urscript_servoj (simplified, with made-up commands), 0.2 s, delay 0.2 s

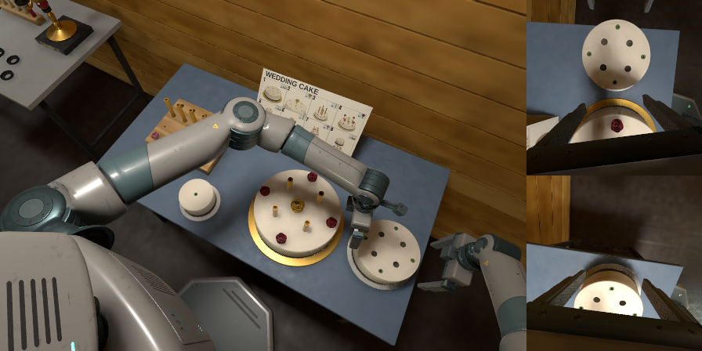R joints 87 43 -120 67 -69 58 -88, 683 -398 132, -3 14 -99, -97 -26 0, 128. L joints 81 -4 -102 70 84 -70 12, 619 -162 182, 4 -11 -99, -89 -45 2, 128. Torso joints 780. Base. Camera 231 -172 1116, 30 33 -90, 69 -72 -3
right: servoj([1.5118, 0.7438, -2.0967, 1.1657, -1.2111, 1.0204, -1.5367])
right: rq_move(0)
left: servoj([1.4149, -0.0688, -1.7752, 1.2194, 1.4746, -1.2138, 0.2123])
left: rq_move(0)
set_torso([0.780])
set_base([0.000, 0.000, 0.0000])

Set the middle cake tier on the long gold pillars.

right: servoj([1.5100, 0.7433, -2.0964, 1.1646, -1.2106, 1.0191, -1.5380])
left: servoj([1.3445, -0.1081, -1.8126, 1.1135, 1.4617, -1.1431, -0.0458])
set_torso([0.781])
